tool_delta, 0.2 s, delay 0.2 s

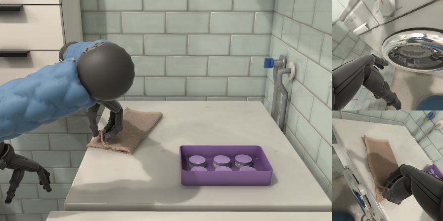R -175 413 860, -24 97 -11, 89 26 38, 9, tips 17 35 123, 25 60 124, 6 61 124, -14 60 121. L -412 633 898, -7 99 -8, -70 -11 -70, 96, tips 17 13 122, 29 -106 123, 6 -107 125, -18 -107 121. Camera 1298, 0 38 93, 100 0 0

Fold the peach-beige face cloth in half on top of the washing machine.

R500480501514500500523t500487501i501510500m500510501r499511500 L500500500
